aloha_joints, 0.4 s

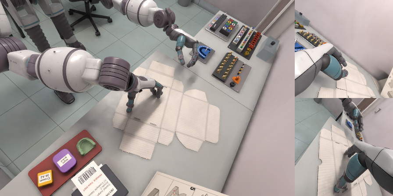R joints 50 20 -21 87 53 -77 -58, 791 -131 875, 26 -5 -97, 27 96 3, 119, tips 21 -14 152, 30 130 154, 6 130 154. L joints 33 14 -10 97 29 -33 64, 836 124 953, 52 -79 -32, -84 -54 -5, 13, tips 21 -41 153, 30 -75 155, 6 -75 155. Torso joints 517. Base. Camera 926 -480 1498, -18 50 -85, 80 58 18
[0.568, 0.241, -0.171, 1.691, 0.503, -0.571, 1.118, 0.11, 0.021, -0.041, 0.153, 0.030, -0.075, 0.155, 0.006, -0.075, 0.155, 0.879, 0.352, -0.368, 1.512, 0.926, -1.339, -1.007, 1.00, 0.021, -0.014, 0.152, 0.030, 0.130, 0.154, 0.006, 0.130, 0.154, 0.517, 0.000, 0.000, 0.000]

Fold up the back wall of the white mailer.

[0.606, 0.228, -0.206, 1.575, 0.530, -0.491, 1.081, 0.11, 0.021, -0.041, 0.153, 0.030, -0.074, 0.154, 0.006, -0.075, 0.154, 0.871, 0.348, -0.371, 1.494, 0.924, -1.320, -1.023, 1.00, 0.021, -0.014, 0.152, 0.030, 0.130, 0.154, 0.006, 0.130, 0.155, 0.517, 0.000, 0.000, 0.000]
